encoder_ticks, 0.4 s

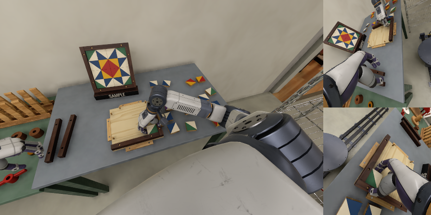R joints 21 42 -36 118 57 -86 -25, 402 -181 842, -8 -28 -96, 28 92 -29, 61, tips 15 9 124, 24 85 125, 6 85 125, -10 41 66, -21 39 59. L joints 65 70 -72 106 107 -60 -49, 479 270 961, 0 1 -100, -26 97 1, 38, tips 15 -20 125, 24 -74 125, 6 -73 125, -10 -40 66, -21 -39 59. Torso joints 729. Base. Head -35 52. Camera 111 -42 1433, 50 -35 -79, -57 -82 0
2285,2531,1633,3393,2692,1070,1758,61,15,9,124,24,85,125,6,85,125,-10,41,66,-21,39,59,2788,2847,1228,3252,3267,1364,1495,38,15,-20,125,24,-74,125,6,-73,125,-10,-40,66,-21,-39,59,729,0,0,2048,1655,2645

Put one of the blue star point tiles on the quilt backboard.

2295,2522,1628,3393,2687,1056,1773,61,15,9,124,24,86,125,6,86,125,-10,41,66,-21,39,60,2787,2847,1228,3251,3267,1364,1494,38,15,-20,125,24,-74,125,6,-73,125,-10,-40,66,-21,-39,60,729,0,0,2048,1656,2645
